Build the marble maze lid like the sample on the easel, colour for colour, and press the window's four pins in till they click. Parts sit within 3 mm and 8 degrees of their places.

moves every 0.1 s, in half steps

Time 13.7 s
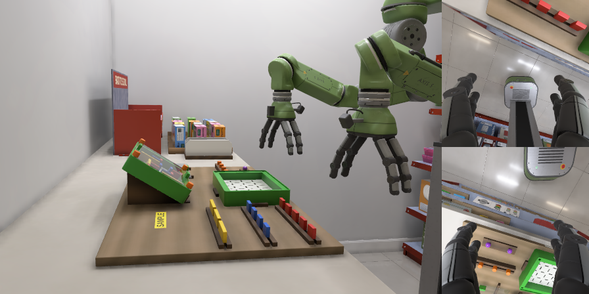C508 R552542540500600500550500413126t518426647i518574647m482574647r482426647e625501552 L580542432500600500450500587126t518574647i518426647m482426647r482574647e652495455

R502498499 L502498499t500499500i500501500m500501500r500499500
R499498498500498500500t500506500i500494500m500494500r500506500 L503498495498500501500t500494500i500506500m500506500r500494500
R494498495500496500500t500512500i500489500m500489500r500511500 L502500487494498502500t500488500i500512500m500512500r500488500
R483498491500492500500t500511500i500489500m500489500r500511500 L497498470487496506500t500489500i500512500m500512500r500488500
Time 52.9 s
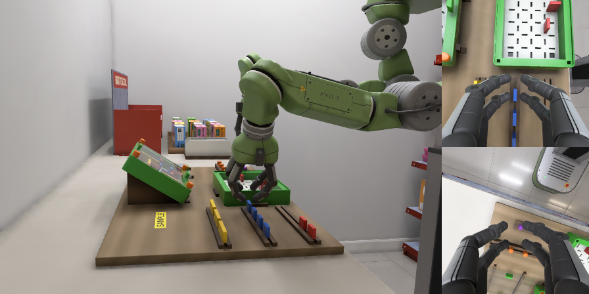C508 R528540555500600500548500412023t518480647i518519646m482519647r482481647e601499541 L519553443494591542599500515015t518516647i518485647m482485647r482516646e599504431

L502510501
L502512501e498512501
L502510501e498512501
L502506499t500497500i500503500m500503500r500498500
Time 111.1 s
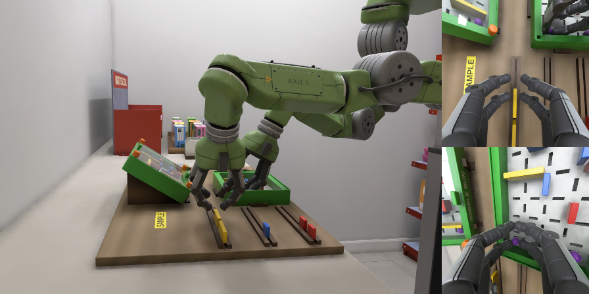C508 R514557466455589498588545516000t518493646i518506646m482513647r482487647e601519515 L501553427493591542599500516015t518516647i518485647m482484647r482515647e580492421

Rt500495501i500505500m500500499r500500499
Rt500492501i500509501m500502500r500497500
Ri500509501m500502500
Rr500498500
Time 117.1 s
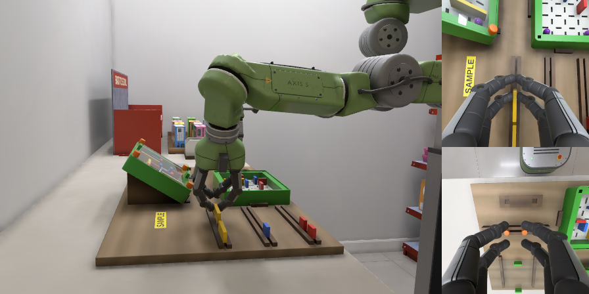C508 R513542542500600500515500401020t518482647i518518647m482518647r482482646e586505538 L501553427493591542599500516000t518506646i518493646m482490647r482509647e580493421

L509450522t500498499i500503499m500507498r500492497
L512462540r500493497
L517482558t500499499i500502499
L521492579
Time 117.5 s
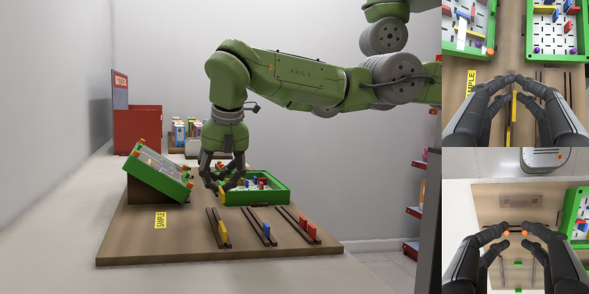C508 R513542542500600500515500401020t518482647i518518647m482518647r482482646e586505538 L504545437493591541599500516000t518506646i518493646m482490647r482509647e583491426

L525496599
L529498612m500507497
L531498618
L530500614
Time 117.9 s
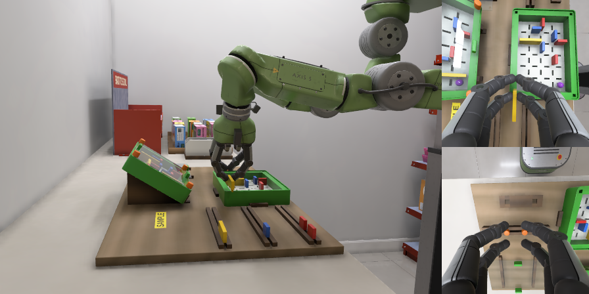C508 R513542542500600500515500401020t518482647i518518647m482518647r482482646e586505538 L509545462493591541599500516000t518506646i518493646m482490647r482509647e590495436

L526500603t500497500i500503499
L522500583e512512532
L519502563t500497499e507512525
L514512540e505510515
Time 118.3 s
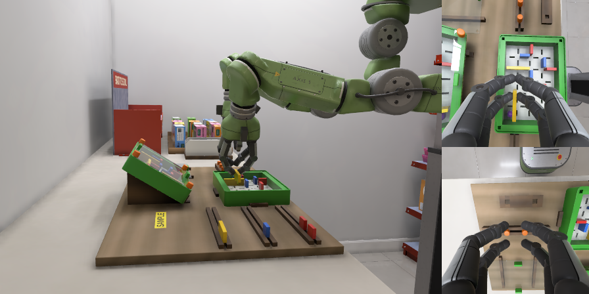C508 R513543542500600500515500401020t518482647i518518647m482518647r482482646e586505538 L513546479493591541599500516000t518506646i518493646m482490647r482509647e594497444

Re498498501 L507516523e500510508
L505518511
L502512501
L504506499
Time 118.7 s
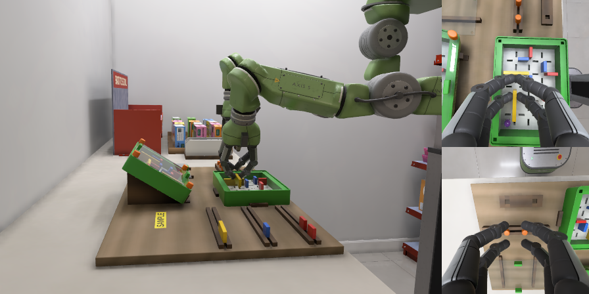C508 R513542542500600500515500401020t518482647i518518647m482518647r482482646e586505538 L514549481493591541599500516000t518506646i518493646m482490647r482509647e595499445

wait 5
L501498498
hold
hold
L503500497
hold
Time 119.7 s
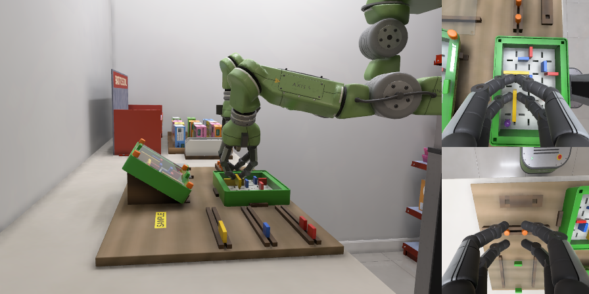C508 R513543542500600500515500401020t518482647i518518647m482518647r482482646e586505538 L514550481493591542599500516000t518506646i518493646m482490647r482509647e595499445

hold
L504500499
L504502499
L504506499
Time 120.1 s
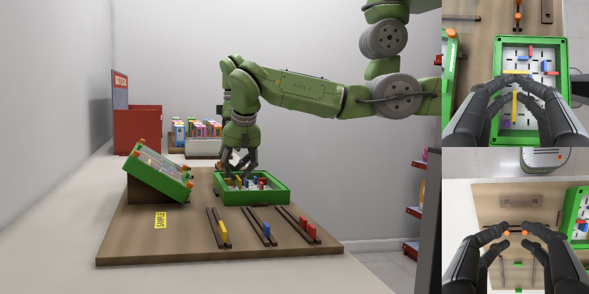C508 R513543542500600500515500401020t518482647i518518647m482518647r482482646e586505538 L514550481493591542599500516000t518506646i518493646m482490647r482509647e595500445

L504512499
L504514499
L501512498t500498499
L501508498
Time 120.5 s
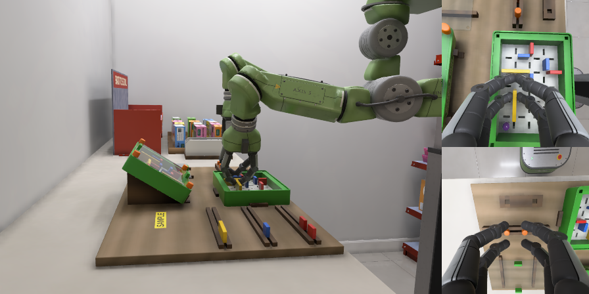C508 R513542542500600500515500401020t518482647i518518647m482518647r482482646e586505538 L514553481493591542599500516000t518506646i518493646m482490647r482509647e595501445

L502504499
L504502499
hold
hold
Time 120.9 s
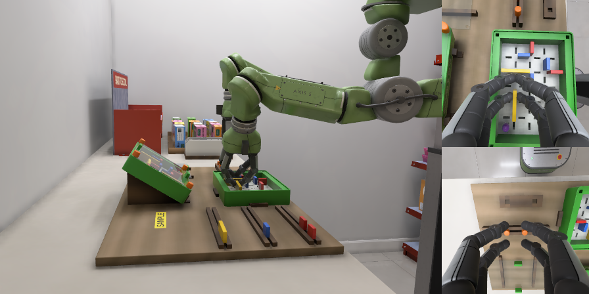C508 R513542542500600500515500401020t518482647i518518647m482518647r482482646e586505538 L514554481493591542599500516000t518506646i518493646m482490647r482509647e595501445

L502498499
hold
L502502499
hold
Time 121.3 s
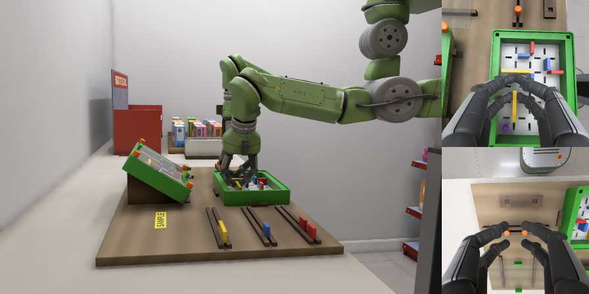C508 R513543542500600500515500401020t518482647i518518647m482518647r482482646e586505538 L514554481493591542599500516000t518506646i518493646m482490647r482509647e595501445

Lt500500499i500501499m500504498r500496498
Lt500505500i500497500m500500499r500501499
L504500499t500507500i500494500m500497499r500505499
Lt500507501i500494501m500496500
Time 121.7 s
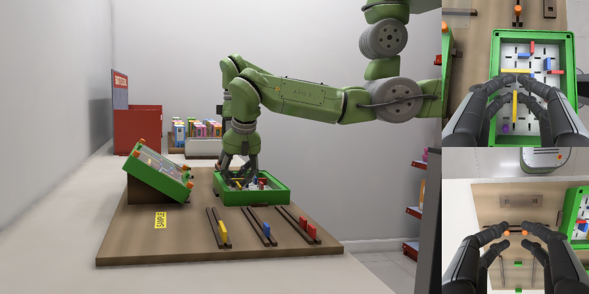C508 R513542542500600500515500401020t518482647i518518647m482518647r482482646e586505538 L514555481493591542599500516006t518511646i518490646m482488646r482511647e595501445

Li500495501m500496500r500504500
L502496499m500498500r500502500
L502488499
L502478499t500502500i500498500m500499500r500502500
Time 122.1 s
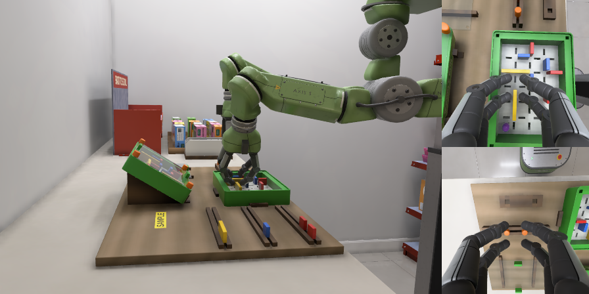C508 R513543542500600500515500401020t518482647i518518647m482518647r482482646e586505538 L514554481493591542599500516012t518514647i518486647m482486647r482514646e595501445

L501472498
L501470498t500501500
L502482491
L500492479
